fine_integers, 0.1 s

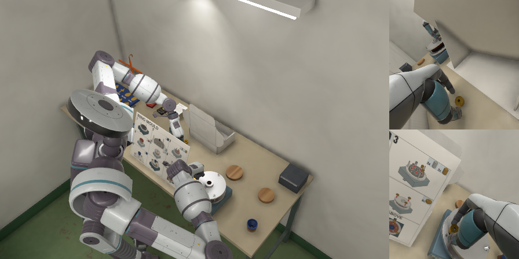R 402 127 936, 0 2 -100, 77 64 1, 11, tips 20 35 154, 25 79 156, 9 55 88. L 316 477 845, 0 0 -100, -42 91 0, 25, tips 21 -26 153, 22 -89 155, 9 -54 93. Base. Camera 388 -939 2440, 2 69 -72, 100 -7 -4
40211,12673,93622,-13311,-28412,-268,1108,1961,3542,15401,2540,7925,15562,886,5455,8832,31550,47655,84514,6795,-30653,-11,2509,2107,-2637,15321,2208,-8946,15498,885,-5426,9322,0,0,0

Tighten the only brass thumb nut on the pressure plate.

40213,12612,93651,-13325,-28408,-247,0,2161,3443,15401,2340,8025,15562,887,5453,8754,31546,47639,84524,6796,-30653,-15,2526,2124,-2674,15322,2197,-8960,15495,881,-5380,9307,-16,-2,-3
